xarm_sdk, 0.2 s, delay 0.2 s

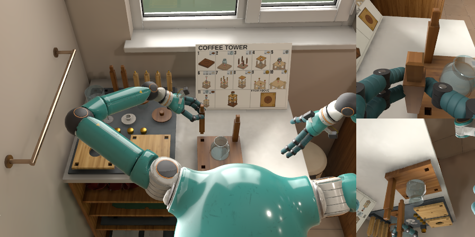R 328 -171 1037, 14 53 -84, -97 24 -1, 126, tips 0 -75 146, 12 74 147, -12 74 147. L 482 149 962, 11 -81 -57, -99 -12 -2, 15, tips 0 15 145, 12 -17 146, -12 -17 146. Base. Camera -471 95 1971, 67 10 -74, 11 -99 -4
right.set_servo_cartesian([327.6, -171.3, 1036.6, -179.5, 33.1, -103.9])
right.set_gripper_position(850)
right.move_thumb(0.0, -74.9, 145.6)
right.move_index(11.5, 73.6, 146.7)
right.move_middle(-11.5, 73.6, 146.7)
left.set_servo_cartesian([482.1, 148.9, 961.6, -178.2, -55.2, -84.5])
left.set_gripper_position(104)
left.move_thumb(0.0, 15.3, 144.7)
left.move_index(11.5, -17.0, 146.4)
left.move_middle(-11.5, -17.4, 146.1)
base.move(0.0, 0.0, 0.0)

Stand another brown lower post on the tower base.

right.set_servo_cartesian([327.5, -171.4, 1036.9, -179.5, 33.1, -103.9])
left.set_servo_cartesian([458.5, 145.1, 955.8, -179.1, -54.4, -82.4])
left.set_gripper_position(4)
left.move_thumb(0.0, -15.5, 126.9)
left.move_index(11.5, 8.6, 134.6)
left.move_middle(-11.5, 7.7, 134.9)
base.move(0.0, 0.1, 0.0)
